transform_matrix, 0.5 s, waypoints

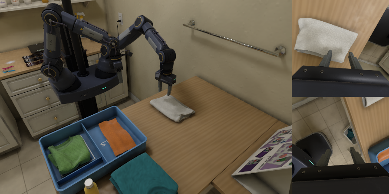R 357 105 122, 21 0 -98, 92 -34 19, 60. L 589 263 95, -1 -1 -100, -97 -26 1, 50. Base. Camera 1236 -355 733, -64 47 -61, 60 80 0
right matrix: 0.337 0.919 0.206 0.357 0.939 -0.344 -0.002 0.105 0.069 0.194 -0.978 0.122; gripper: 0.060
left matrix: 0.257 -0.967 -0.005 0.589 -0.967 -0.257 -0.007 0.263 0.005 0.007 -1.000 0.095; gripper: 0.050
base: 0.000 0.000 0.000

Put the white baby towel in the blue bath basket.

left matrix: 0.103 -0.995 -0.005 0.630 -0.995 -0.103 -0.002 0.268 0.001 0.005 -1.000 0.068
